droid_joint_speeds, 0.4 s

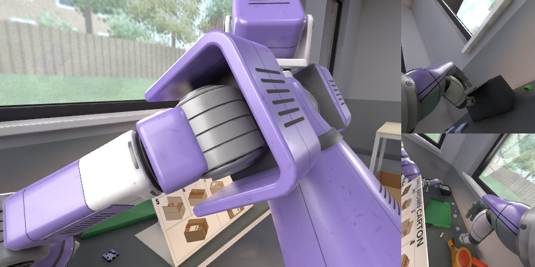R joints 88 87 -42 112 113 -58 -22, 470 -291 341, 18 19 -97, 68 68 26, 45, tips 15 17 124, 21 76 125, 4 77 125, -12 77 122. L joints 86 41 -105 70 -44 -73 138, 676 324 77, 83 29 -47, -45 -15 -88, 26, tips 15 -26 124, 21 -67 125, 4 -68 126, -12 -68 122. Torso joints 405. Base. Camera -84 420 477, 60 -77 -22, -79 -62 2

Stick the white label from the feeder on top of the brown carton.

[0.00, 0.00, 0.00, 0.00, 0.00, 0.00, 0.00, 0.54, 0.000, 0.000, 0.000, 0.000, 0.000, 0.000, 0.000, 0.000, 0.000, 0.000, 0.000, 0.000, 0.00, 0.00, 0.00, -0.01, 0.00, 0.00, 0.00, 0.83, 0.000, -0.011, 0.000, 0.000, 0.013, 0.000, 0.000, 0.015, -0.003, 0.000, 0.012, 0.000, 0.000, 0.000, 0.000, 0.000]
